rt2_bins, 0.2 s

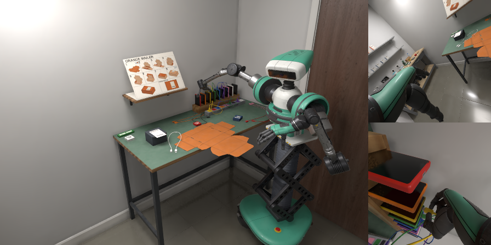R 199 -857 1032, -85 -26 -47, 29 -96 -1, 2, tips 18 35 106, 18 59 107, 6 45 63, -10 43 56, -22 41 51. L 370 341 1129, 24 -13 -96, -84 46 -27, 96, tips 15 12 123, 21 -106 124, 4 -106 125, -13 -107 122, -28 -104 102. Base. Camera 1070 1267 1763, -26 -87 -42, -95 30 -4

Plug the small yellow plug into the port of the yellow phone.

0 128 128 127 128 128 128 255 128 128 128 128 128 128 128 128 128 128 128 128 128 128 128 128 128 128 128 128 128 0 128 128 128 128 128 128 128 128 128 128 128 128 128 128 128 128 128 128
